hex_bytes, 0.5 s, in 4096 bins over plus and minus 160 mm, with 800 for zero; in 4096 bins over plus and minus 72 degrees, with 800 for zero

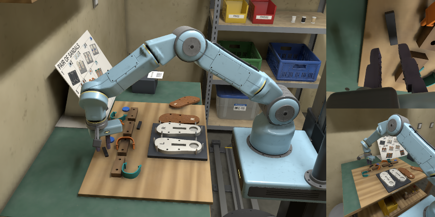R -203 664 844, 0 100 0, 93 0 38, 24. Camera 718, 1 52 86, 100 -2 0

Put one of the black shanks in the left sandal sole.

8AA8A59337FF800810C98
